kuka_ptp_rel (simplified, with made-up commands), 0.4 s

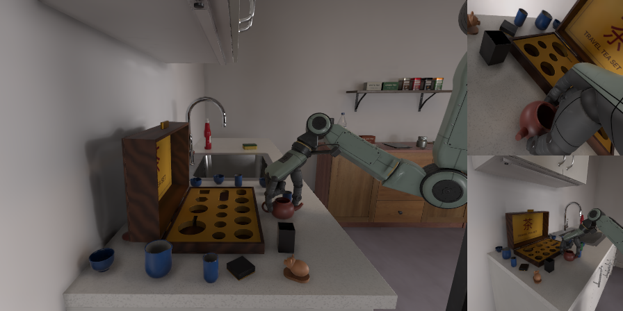R joints 27 0 120 26 -92 -40, 501 -101 39, 0 0 -100, 94 34 0, 41, tips 20 14 149, 20 96 150, 8 52 80, -14 49 72. Torso joints 737. Base. Camera 628 582 354, 3 -97 -23, -100 -3 0

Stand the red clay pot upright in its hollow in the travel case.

PTP_REL {A1 -1.50, A2 2.54, A3 3.84, A4 -1.51, A5 -4.47, A6 5.45}
GRIP(25.9)
SET_middle({middle_x 0.0, middle_y 1.1, middle_z -2.1})
SET_ring({ring_x 0.0, ring_y 1.2, ring_z -4.1})
